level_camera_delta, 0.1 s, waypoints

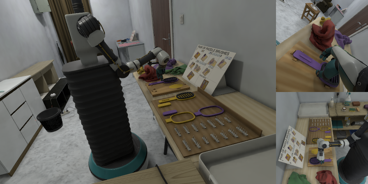R 124 464 1197, 5 100 1, -17 0 98, 44, tips 15 17 124, 24 77 126, 6 76 125, -10 40 66, -22 39 59. Base. Camera 525, -6 42 90, 99 14 0

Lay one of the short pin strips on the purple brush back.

R500470500499500499501t500501500i500499500m500500500r500500500l500500500 B500500500
